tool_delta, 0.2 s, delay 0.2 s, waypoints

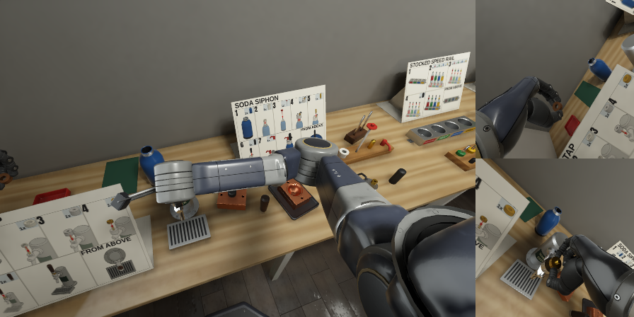R -173 508 306, -1 100 0, -42 0 91, 11, tips 17 29 106, 18 65 107, 6 45 63, -10 43 56, -22 42 51. L -483 349 253, -21 94 27, -11 25 -96, 14, tips 15 -31 124, 23 -60 125, 6 -60 125, -10 -43 56, -22 -42 51. Base. Head -17 49. Camera 727, 0 75 66, 100 0 0

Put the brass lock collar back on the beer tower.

R500501500499499572489t501505498i501495498m500500501r500500500l501500501 L500499501500501501486t501490497i499506498m500504498r501501501l501501501 B500500500 E501500
